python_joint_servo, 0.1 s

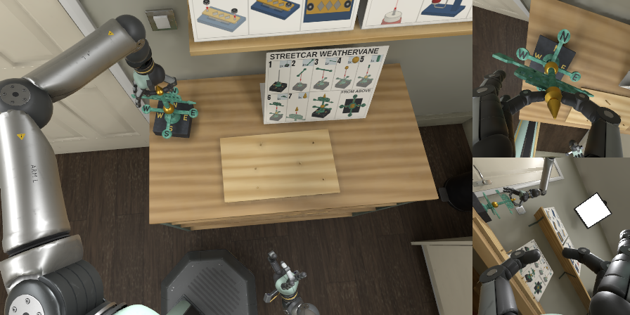R joints 16 14 -59 32 -43 104 -9, 388 -57 949, 36 69 62, -7 -65 76, 32, tips 0 -26 129, 23 102 129, 0 24 131, -23 103 129. L joints 109 62 -132 66 -70 20 -120, 530 589 1096, 1 -3 -100, 82 -57 2, 18, tips 0 22 129, 23 -78 144, 0 -14 130, -23 -78 145. Torso joints 926. Base. Camera 335 71 1960, 21 19 -96, 66 -75 -1
right.servo_j([0.278, 0.252, -1.032, 0.556, -0.743, 1.812, -0.149])
right.gripper.move(0.032)
right.move_thumb(0.000, -0.026, 0.129)
right.move_index(0.023, 0.102, 0.129)
right.move_middle(0.000, 0.024, 0.131)
right.move_ring(-0.023, 0.103, 0.129)
left.servo_j([1.907, 1.074, -2.298, 1.149, -1.222, 0.341, -2.102])
left.gripper.move(0.018)
left.move_thumb(0.000, 0.022, 0.129)
left.move_index(0.023, -0.078, 0.144)
left.move_middle(0.000, -0.014, 0.130)
left.move_ring(-0.023, -0.078, 0.145)
torso.move(0.926)
base.move(0.000, 0.000, 0.000)

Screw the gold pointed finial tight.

right.servo_j([0.278, 0.252, -1.031, 0.556, -0.744, 1.810, -0.150])
right.move_index(0.023, 0.103, 0.129)
left.servo_j([1.898, 1.064, -2.299, 1.126, -1.221, 0.359, -2.567])
left.gripper.move(0.004)
left.move_thumb(0.000, 0.014, 0.125)
left.move_middle(0.000, -0.001, 0.123)
left.move_ring(-0.023, -0.077, 0.145)
